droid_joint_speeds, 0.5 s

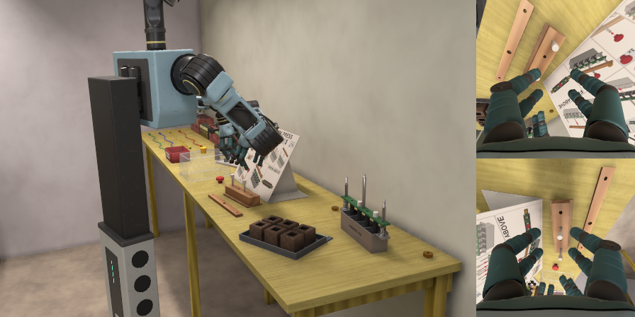R joints 40 14 -63 97 -141 90 73, 430 30 172, 13 18 -98, -98 15 -11, 42, tips 18 -29 131, 19 29 131, -19 29 131, -19 -29 131. L joints 47 51 -68 115 -124 76 84, 446 159 186, 20 -14 -97, 90 43 12, 42, tips 18 29 131, 19 -29 131, -19 -29 131, -19 29 131. Torso joints 903. Base. Camera -602 -1354 622, 56 79 -24, 81 -58 -4

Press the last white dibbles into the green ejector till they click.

[0.03, -0.23, -0.02, -0.43, 0.08, -0.12, -0.10, 0.63, 0.000, 0.000, 0.000, 0.000, 0.000, 0.000, 0.000, 0.000, 0.000, 0.000, 0.000, 0.000, -0.15, 0.08, 0.02, -0.18, 0.10, -0.15, 0.05, 0.63, 0.000, 0.000, 0.000, 0.000, 0.000, 0.000, 0.000, 0.000, 0.000, 0.000, 0.000, 0.000, 0.000, 0.000, 0.000, 0.000]
